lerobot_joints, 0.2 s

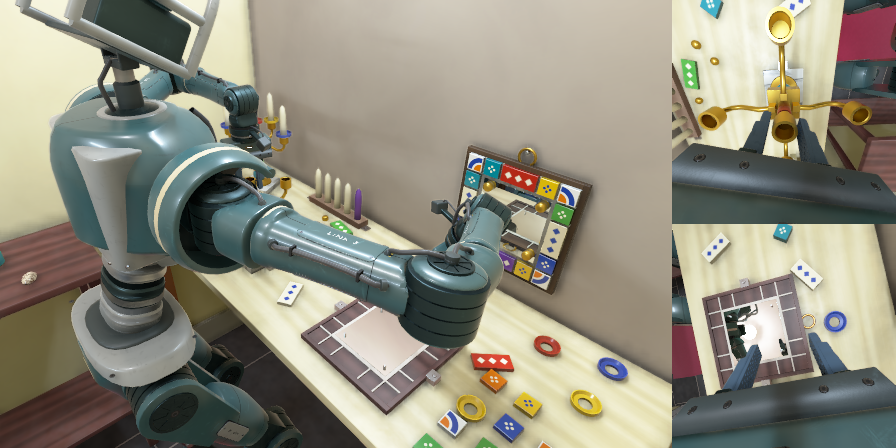R joints 89 77 -100 101 -68 71 -71, 417 -333 152, 0 42 -91, 100 0 0, 67. L joints 99 47 -93 135 97 -88 162, 303 144 219, -1 -1 -100, -96 26 0, 36. Torso joints 404. Base. Camera -180 -712 707, 57 63 -53, 75 -66 1
{"right_j1.pos": 89.4, "right_j2.pos": 76.6, "right_j3.pos": -99.9, "right_j4.pos": 101.1, "right_j5.pos": -68.4, "right_j6.pos": 70.5, "right_j7.pos": -71.2, "right_grip.pos": 61, "left_j1.pos": 99.0, "left_j2.pos": 47.4, "left_j3.pos": -92.9, "left_j4.pos": 135.3, "left_j5.pos": 97.3, "left_j6.pos": -87.9, "left_j7.pos": 162.3, "left_grip.pos": 33, "t1.pos": 404.4, "forward.pos": 0.0, "left.pos": 0.0, "turn_left.pos": 0.0}

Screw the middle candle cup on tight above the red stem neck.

{"right_j1.pos": 89.4, "right_j2.pos": 76.6, "right_j3.pos": -99.9, "right_j4.pos": 101.1, "right_j5.pos": -68.4, "right_j6.pos": 70.6, "right_j7.pos": -71.3, "right_grip.pos": 61, "left_j1.pos": 98.7, "left_j2.pos": 47.4, "left_j3.pos": -92.5, "left_j4.pos": 135.5, "left_j5.pos": 97.0, "left_j6.pos": -88.2, "left_j7.pos": 145.8, "left_grip.pos": 15, "t1.pos": 404.2, "forward.pos": 0.0, "left.pos": 0.0, "turn_left.pos": 0.0}
